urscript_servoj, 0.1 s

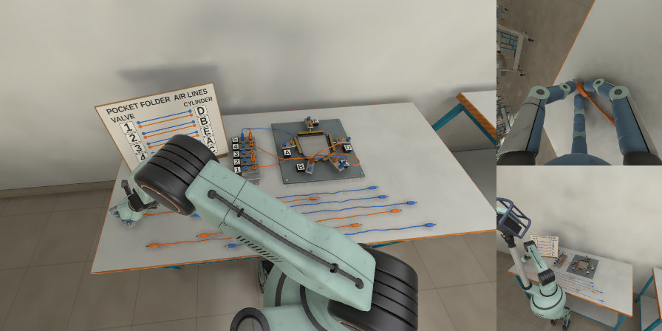R joints -58 65 82 113 21 39, 278 667 819, -1 71 -70, 1 -70 -71, 15, tips 0 -14 146, 14 8 147, -14 8 147. Torso joints 315. Base. Head -5 60. Camera 35 204 1551, 50 -4 -87, -9 -100 0
servoj([-1.0146, 1.1300, 1.4351, 1.9672, 0.3744, 0.6722])
rq_move(228)
set_thumb([0.000, -0.014, 0.146])
set_index([0.014, 0.008, 0.147])
set_middle([-0.014, 0.008, 0.147])
set_torso([0.315])
set_base([0.000, 0.000, 0.0000])
set_head([-0.0867, 1.0456])

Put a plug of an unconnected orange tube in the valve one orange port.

servoj([-1.0147, 1.1373, 1.4311, 1.9779, 0.3760, 0.6619])
rq_move(241)
set_thumb([0.000, -0.008, 0.144])
set_index([0.006, 0.003, 0.143])
set_middle([-0.006, 0.003, 0.143])
